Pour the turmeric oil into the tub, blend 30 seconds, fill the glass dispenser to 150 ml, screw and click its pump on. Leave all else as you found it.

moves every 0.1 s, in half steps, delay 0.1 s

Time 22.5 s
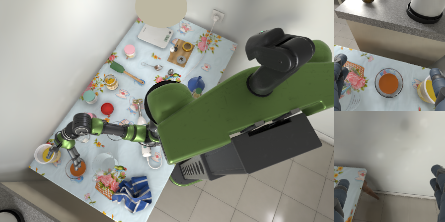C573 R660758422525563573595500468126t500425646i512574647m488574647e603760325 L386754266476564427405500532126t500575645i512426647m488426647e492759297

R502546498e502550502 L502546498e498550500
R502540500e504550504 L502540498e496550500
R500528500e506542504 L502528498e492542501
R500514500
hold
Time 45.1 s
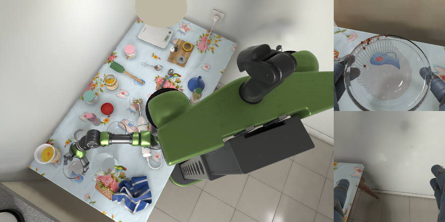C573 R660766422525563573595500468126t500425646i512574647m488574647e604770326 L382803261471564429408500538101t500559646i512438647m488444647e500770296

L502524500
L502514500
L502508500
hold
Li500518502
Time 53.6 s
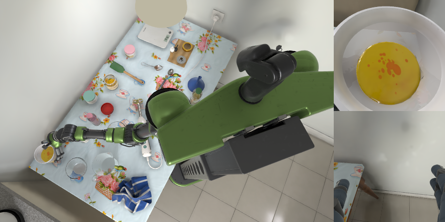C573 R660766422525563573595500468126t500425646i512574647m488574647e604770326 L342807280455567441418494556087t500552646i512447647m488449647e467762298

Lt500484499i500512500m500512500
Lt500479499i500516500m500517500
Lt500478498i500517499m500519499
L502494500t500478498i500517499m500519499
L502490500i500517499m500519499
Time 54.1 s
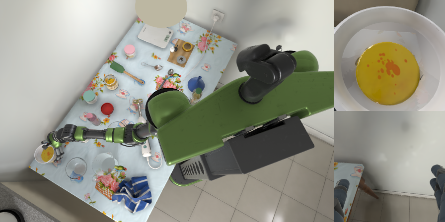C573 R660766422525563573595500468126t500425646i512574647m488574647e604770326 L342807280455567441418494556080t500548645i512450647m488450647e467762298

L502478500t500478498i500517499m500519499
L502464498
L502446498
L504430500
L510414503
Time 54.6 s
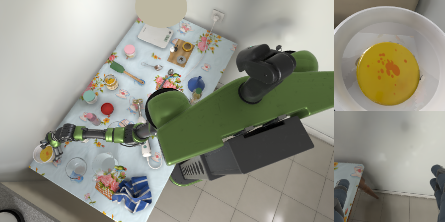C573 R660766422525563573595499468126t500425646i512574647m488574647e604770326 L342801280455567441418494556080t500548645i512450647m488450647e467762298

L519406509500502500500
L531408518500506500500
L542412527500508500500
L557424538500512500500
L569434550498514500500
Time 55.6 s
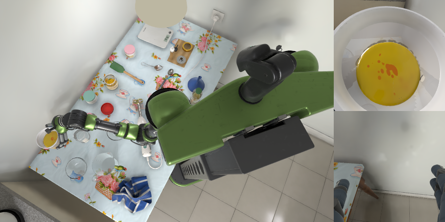C573 R660766422525563573595499468126t500425646i512574647m488574647e604770326 L364771299446567450429494570080t500548645i512451647m488450646e487768300

L587462576500520500500
L587462576500520500500
L585464577500520500500
L585466579500520500500
L583468579500518500500
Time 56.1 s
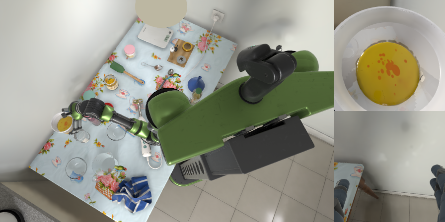C573 R660766422525563573595500468126t500425646i512574647m488574647e604770326 L383763317438567459441494580080t500548645i512451647m488450647e499770299

L580476581500518500500
L576486581500518500500
L567496580502516500500
L557504576502514500500
L544512565502510500500
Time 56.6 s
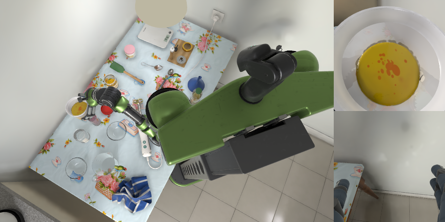C573 R660766422525563573595500468126t500425646i512574647m488574647e604770326 L399760335433567467452494587080t500548645i512451647m488450647e505770296

L534516554500508498500
L523514539500506498500
L516508525500504500500
L509502513
L504500504
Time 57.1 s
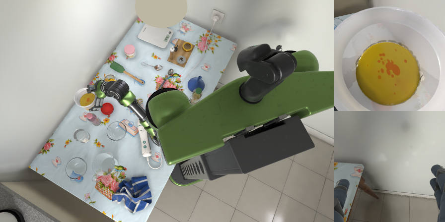C573 R660766422525563573595500468126t500425646i512574647m488574647e604770326 L405763345432567471456494590080t500548645i512451647m488451646e506770296

hold
hold
hold
hold
hold
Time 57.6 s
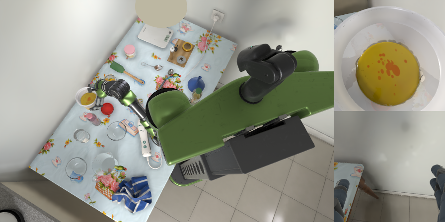C573 R660766422525563573595500468126t500425646i512574647m488574647e604770326 L406763346431567471457494590080t500548645i512451647m488451646e506770296

hold
hold
hold
hold
hold
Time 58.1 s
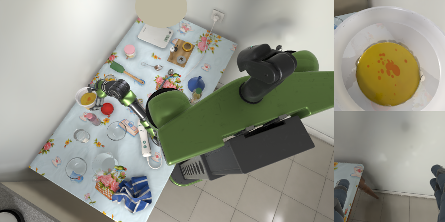C573 R660766422525563573595500468126t500425646i512574647m488574647e604770326 L406763346431567471457494590080t500548645i512451647m488451646e506770296

hold
hold
hold
hold
hold
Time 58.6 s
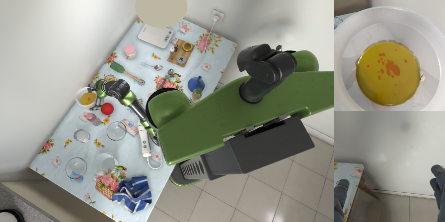C573 R660766422525563573595500468126t500425646i512574647m488574647e604770326 L405763346431567471457494590080t500548645i512451647m488451646e506770296

hold
hold
B499500501
B492500506
B482500516
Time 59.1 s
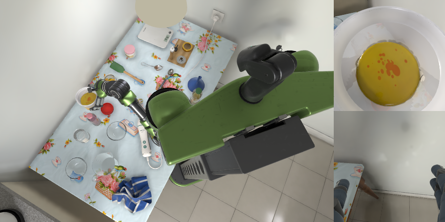C573 R660766422525563573595500468126t500425646i512574647m488574647e604770325 L405763345432567471456494590080t500548645i512451647m488451646e507770294

B470501526
B459501535
B450500543
B443499550
B438499554
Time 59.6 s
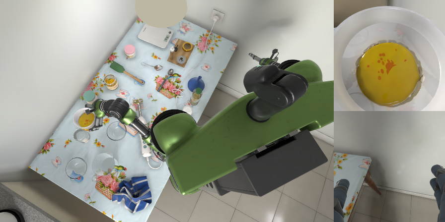C573 R650766413516563576598500480126t500425646i512574647m488574647e607770309 L407763306436567463445494584080t500548645i512451647m488451646e515770264

B435499556
B434499558
B435499557
B438499554
B444499550
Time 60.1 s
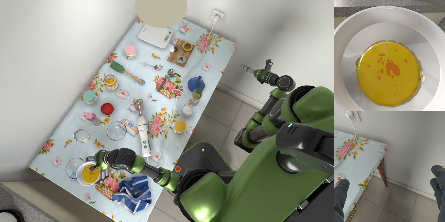C573 R637766396499563578600499501126t500425646i512574647m488574647e617770285 L422763239445567450429494570080t500548645i512451647m488451646e536770222

B451499544
B459500536
B469501527
B480501518
B491500508
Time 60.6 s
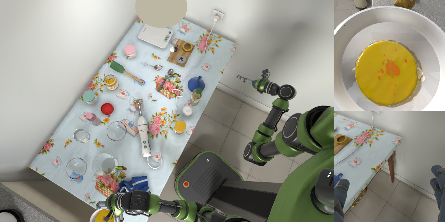C573 R631766384488563577599500515126t500425646i512574647m488574647e625770273 L440763199452567443420494560080t500548645i512451647m488451646e552770200

hold
hold
hold
hold
hold
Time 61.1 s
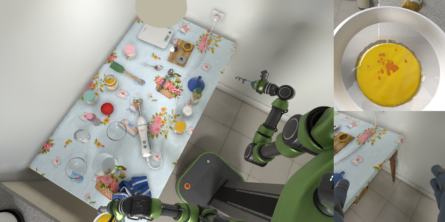C573 R629766384488563577599499516126t500425646i512574647m488574647e625770273 L440763198453567442420494559080t500548645i512451647m488451646e552770200

hold
hold
hold
hold
hold
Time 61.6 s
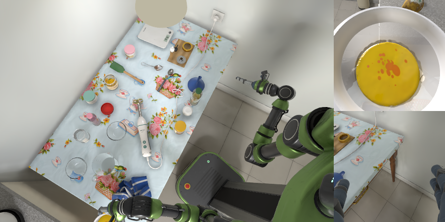C573 R630766384488563577599500516126t500425646i512574647m488574647e625770273 L440763197453567442420494559080t500548645i512451647m488451646e553770200

hold
hold
hold
hold
L504498506500502500500
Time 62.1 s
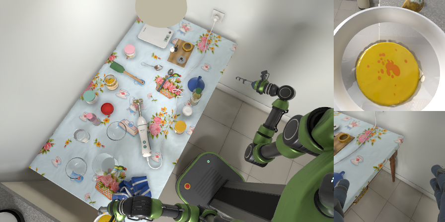C573 R630766384488563577599500516126t500425646i512574647m488574647e625770273 L440763197453567442420494559080t500548645i512451647m488451646e553770200

L509500515500504500500
L516502533500508500500
L523502549500512500500
L531506568500516500500
L536508584500520500500
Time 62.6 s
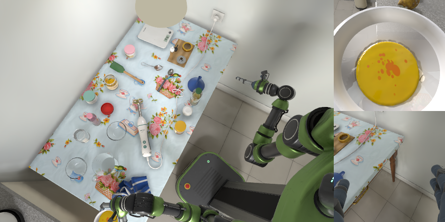C573 R630766384488563577599500516126t500425646i512574647m488574647e625770273 L443764204450567445423495563080t500548645i512451647m488451646e556770199

L541510598500524500500
L545512605500526500500
L547512611502526500500
L547512611502526500500
L548512613502526500500
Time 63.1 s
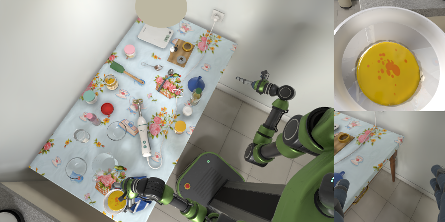C573 R630766384488563577599500516126t500425646i512574647m488574647e625770273 L452767230440567456437494578080t500548645i512451647m488451646e559770195

L545512611500528500500
L546512613500528500500
L545512611502528500500
L548512613502528500500
L547512611502528498500
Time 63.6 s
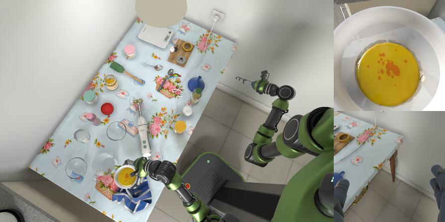C573 R630766384488563577599500516126t500425646i512574647m488574647e625770273 L462770256432566470455494589080t500548645i512451647m488451646e556770195

L545512611500528498500
L545512611500526500500
L545514611500526500500
L546512613502528500500
L545512611502528500500
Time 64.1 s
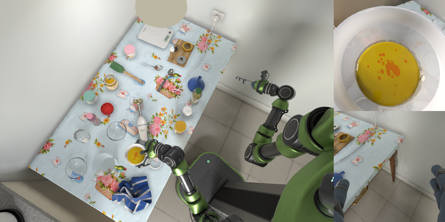C573 R630766384488563577599500516126t500425646i512574647m488574647e625770273 L471773279427566482472495596080t500548645i512451647m488451646e551770201

L545512611502528500500
L545512611502528500500
L545510611500528498500
L545512611500528498500
L545510611500528500500
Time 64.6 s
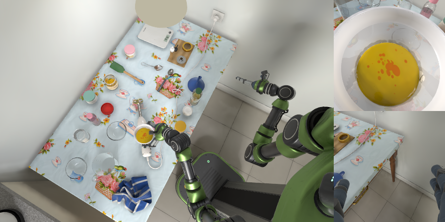C573 R630766384488563577599500516126t500425646i512574647m488574647e625770273 L481776305425567498493495600080t500548645i512451647m488451646e548769213

L545512609502528500500
L545510609502526500500
L543512609502526498500
L543512609500528498500
L541518604500526500500
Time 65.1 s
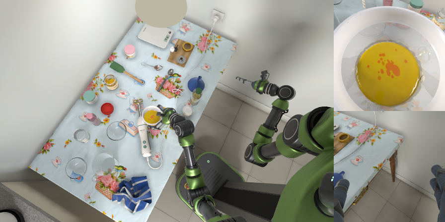C573 R630766384488563577599500516126t500425646i512574647m488574647e625770273 L491780334427567515516495599080t500548645i512451647m488451646e546766226

L538524594502524500500
L531536576502520500500
L526548560502516498500
L517564539502512500500
L510572523
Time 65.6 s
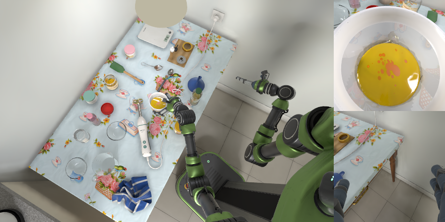C573 R630766384488563577599500516126t500425646i512574647m488574647e625770273 L498788350430567525529495596080t500548645i512451647m488451646e546763236

L505576508500504500500
L502570502
L502558498
L502544496
L502528496
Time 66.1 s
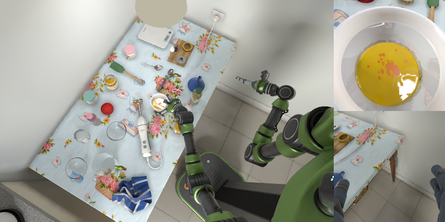C573 R630766384488563577599500516126t500425646i512574647m488574647e625770273 L499804353430567526531495595080t500548645i512451647m488451646e546763236

L500518496
hold
L500504498
hold
hold
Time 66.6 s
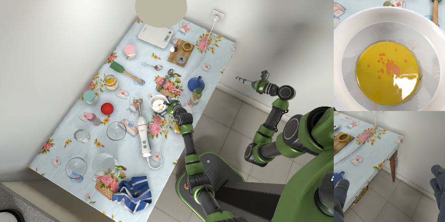C573 R630766384488563577599500516126t500425646i512574647m488574647e625770273 L498807353430567527531495595080t500548645i512451647m488451646e546763236

hold
hold
hold
hold
hold
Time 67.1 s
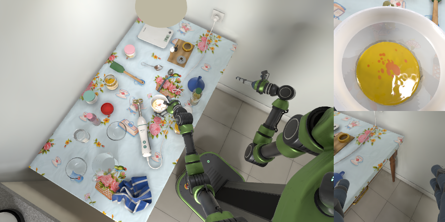C573 R630766384488563577599500516126t500425646i512574647m488574647e625770273 L499807353431567527531495595080t500548645i512451647m488451646e546763236

hold
hold
hold
hold
hold
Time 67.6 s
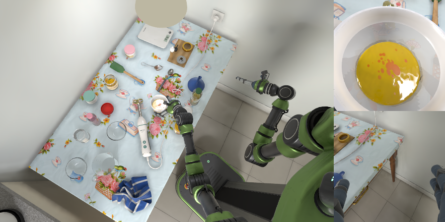C573 R630766384488563577599500516126t500425646i512574647m488574647e625770273 L499807353431567527531495595080t500548645i512451647m488451646e546763236

hold
Li500517499m500519499
Lt500484499i500513500m500514500
Lt500498501i500501501m500502501
Lt500511500i500491500m500491500
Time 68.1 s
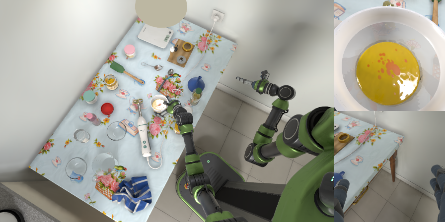C573 R630766384488563577599500516126t500425646i512574647m488574647e625770273 L499807353431567527531495595080t500548645i512451647m488451646e546763236

Lt500513500i500489500m500489500
Lt500513499i500490499m500490499
Lt500505500i500496500m500496500
Li500499500
hold
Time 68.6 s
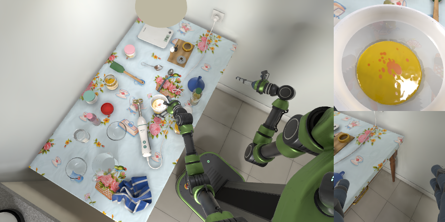C573 R630766384488563577599500516126t500425646i512574647m488574647e625770273 L499808353431567527531495595105t500562645i512439647m488440647e546763236

hold
hold
L502498496
hold
L508496495
